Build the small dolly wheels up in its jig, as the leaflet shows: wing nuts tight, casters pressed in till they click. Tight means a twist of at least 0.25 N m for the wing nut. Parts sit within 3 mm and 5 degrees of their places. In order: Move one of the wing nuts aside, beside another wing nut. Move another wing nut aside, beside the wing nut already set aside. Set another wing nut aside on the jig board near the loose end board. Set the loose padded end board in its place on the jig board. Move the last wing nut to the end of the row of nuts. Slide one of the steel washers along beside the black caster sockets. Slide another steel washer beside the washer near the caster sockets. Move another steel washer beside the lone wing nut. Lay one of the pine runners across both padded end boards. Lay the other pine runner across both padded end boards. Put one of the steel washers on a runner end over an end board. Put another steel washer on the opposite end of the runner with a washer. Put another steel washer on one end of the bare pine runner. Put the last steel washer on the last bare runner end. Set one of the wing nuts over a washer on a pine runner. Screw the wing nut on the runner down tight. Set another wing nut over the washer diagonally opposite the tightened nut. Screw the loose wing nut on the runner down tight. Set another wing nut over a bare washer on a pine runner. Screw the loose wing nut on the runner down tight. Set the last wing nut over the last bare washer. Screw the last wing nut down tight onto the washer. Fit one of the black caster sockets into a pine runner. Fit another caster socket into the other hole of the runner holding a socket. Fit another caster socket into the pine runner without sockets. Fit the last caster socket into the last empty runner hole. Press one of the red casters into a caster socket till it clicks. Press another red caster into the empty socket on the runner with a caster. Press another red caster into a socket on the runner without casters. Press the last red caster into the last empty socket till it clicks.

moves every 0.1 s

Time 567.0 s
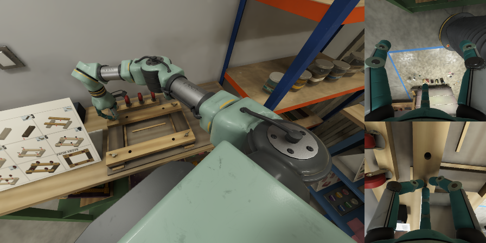C552 R416632356499600502489502401014t500488642i516509646m487509646e485563341 L375583221500600500574500567142t500582647i571459647m429459647e391507155 E458552

R502517495498545499500t500485508m496501501
R502517495498541499500t500483508m495501502
R503518494497536499500t500483509
R504518494497529499500t500482508m499500500
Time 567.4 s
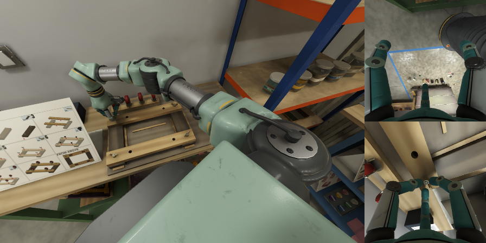C552 R415631356499600503440502420018t500485644i516509646m483509647e484564339 L375583221500600500574500567142t500582647i571459647m429459647e391507155 E458552

R505519494497520499500t500482508m501500500
Rt500482508
Rt500481508
Rt500481508
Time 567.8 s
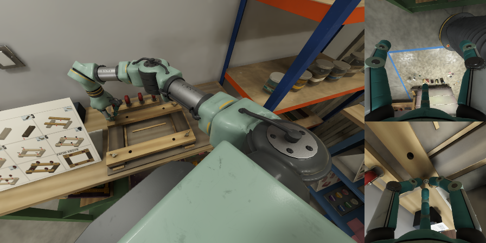C552 R415631356500600503431502428019t500484645i516509646m484509647e483564339 L375583221500600500574500567142t500582647i571459647m429459647e392507155 E458552

R507520495t500481508
Rt500481507
R507520495496509499500t500481507
R506521495496521500500
R505521495496533500500t500483506
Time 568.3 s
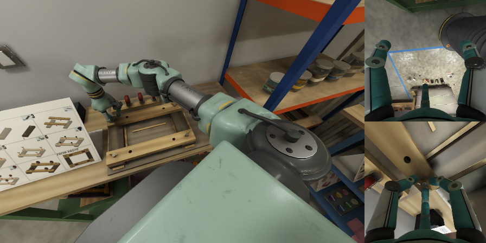C552 R416635354501600501425502434030t500469652i516509646m483510647e484566338 L375583221500600500574500567142t500582647i571459647m429459647e392507155 E458552

R501504499499538501500t500506498
R502504497499535500500t500509497
R501504497499527501500t500511496
R501503498499517501500t500510497
